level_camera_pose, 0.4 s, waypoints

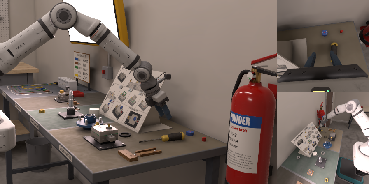R 125 363 1439, 45 85 25, 48 1 -88, 48. Camera 465, 1 18 98, 100 -3 0
R531591610545585525548501412048

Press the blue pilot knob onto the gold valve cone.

R558598621556576534551501414048
